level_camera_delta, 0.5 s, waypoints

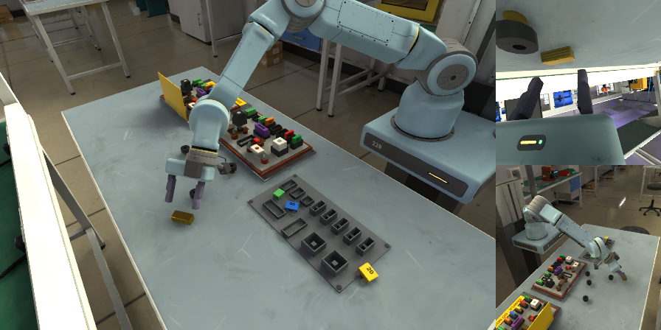R -149 483 442, -24 75 -62, 94 0 -35, 58. Base. Camera 533, -4 65 76, 100 6 0

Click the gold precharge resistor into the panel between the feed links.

R498531503501497499500 B500500500
